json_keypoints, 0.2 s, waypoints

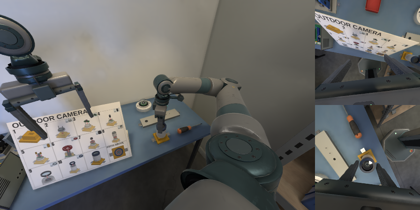R 396 -365 107, 0 0 -100, -56 83 0, 69. L 522 -20 289, 0 0 -100, 0 -100 0, 128. Base. Camera 117 -63 564, 57 -56 -60, -70 -72 0
{"right": {"points": [395.8, -365.9, 226.5, 420.5, -402.2, 106.4, 371.0, -328.7, 106.7]}, "left": {"points": [521.9, -19.8, 409.2, 521.7, -93.6, 289.0, 521.7, 54.4, 289.3]}, "base": [0.0, 0.0, 0.000]}

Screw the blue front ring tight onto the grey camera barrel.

{"right": {"points": [396.6, -366.2, 226.2, 416.8, -396.3, 106.0, 375.8, -335.2, 106.4]}, "left": {"points": [522.2, -19.7, 409.1, 521.9, -93.5, 289.0, 521.9, 54.5, 289.2]}, "base": [0.2, -0.2, 0.000]}
